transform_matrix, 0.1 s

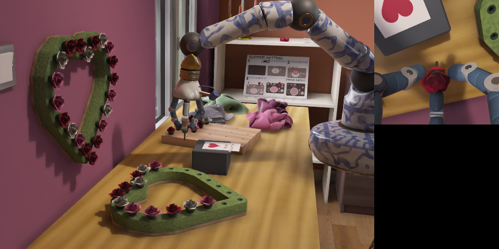R 614 214 143, 9 -3 -100, 76 65 4, 31, tips 0 -23 146, 20 12 146, -20 11 146. Base. Camera 300 1563 529, 21 -94 -27, -97 -23 1
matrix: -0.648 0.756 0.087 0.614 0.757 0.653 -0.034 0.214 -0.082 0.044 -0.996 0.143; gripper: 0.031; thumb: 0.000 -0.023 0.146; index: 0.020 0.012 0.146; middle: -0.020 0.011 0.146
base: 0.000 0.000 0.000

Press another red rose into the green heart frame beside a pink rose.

matrix: -0.687 0.721 0.088 0.621 0.723 0.691 -0.020 0.270 -0.076 0.050 -0.996 0.142; gripper: 0.016; thumb: 0.000 -0.020 0.145; index: 0.016 0.010 0.145; middle: -0.016 0.009 0.145
